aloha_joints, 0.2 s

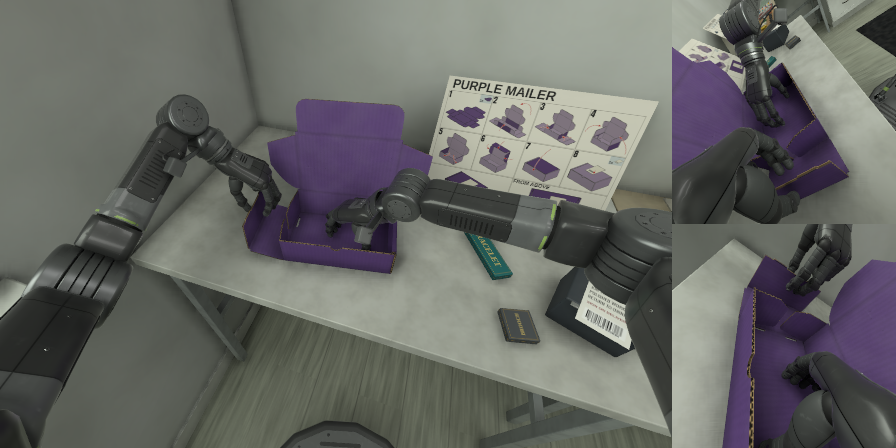R joints 81 26 -93 88 72 -43 10, 530 1 17, 1 1 -100, 57 82 2, 80, tips 15 -1 124, 21 94 125, 4 94 125, -12 95 122, -27 95 107. L joints 62 28 -32 67 78 -99 -65, 558 205 89, 0 5 -100, 0 100 5, 26, tips 15 -26 124, 24 -67 126, 6 -68 126, -10 -40 65, -21 -39 59. Torso joints 257. Base. Head 3 44. Camera 109 5 545, 67 4 -74, 5 -100 0
[1.089, 0.480, -0.564, 1.165, 1.366, -1.723, -1.141, 0.28, 0.015, -0.026, 0.124, 0.024, -0.067, 0.126, 0.006, -0.068, 0.126, -0.010, -0.040, 0.065, -0.021, -0.039, 0.059, 1.407, 0.461, -1.622, 1.528, 1.248, -0.752, 0.181, 0.83, 0.015, -0.001, 0.124, 0.021, 0.094, 0.125, 0.004, 0.094, 0.125, -0.012, 0.095, 0.122, -0.027, 0.095, 0.107, 0.257, 0.000, 0.000, 0.000, 0.052, 0.768]

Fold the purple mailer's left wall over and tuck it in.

[1.094, 0.480, -0.563, 1.165, 1.368, -1.728, -1.138, 0.28, 0.014, -0.026, 0.124, 0.024, -0.067, 0.126, 0.006, -0.068, 0.126, -0.010, -0.040, 0.065, -0.021, -0.039, 0.059, 1.392, 0.467, -1.623, 1.530, 1.232, -0.729, 0.186, 0.68, 0.016, 0.008, 0.125, 0.021, 0.094, 0.125, 0.004, 0.094, 0.125, -0.012, 0.095, 0.122, -0.028, 0.096, 0.107, 0.257, 0.000, 0.000, 0.000, 0.053, 0.768]
